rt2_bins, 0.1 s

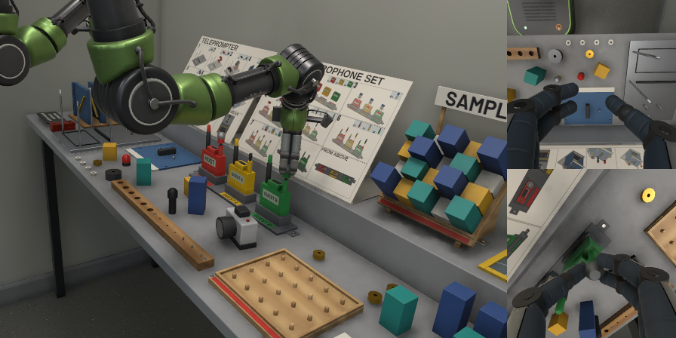R 545 -160 150, -3 -4 -100, -66 -75 5, 11, tips 0 -14 144, 12 14 145, -12 15 145. L 328 399 272, 0 0 -100, 11 99 -1, 31, tips 0 25 145, 12 -23 147, -12 -24 146. Base. Camera -111 -848 501, 59 73 -36, 79 -60 8

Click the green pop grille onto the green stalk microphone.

0 129 128 130 128 128 128 255 128 122 130 128 132 130 128 132 129 130 124 123 128 128 117 196 128 126 128 128 129 128 128 128 128 128 128 128
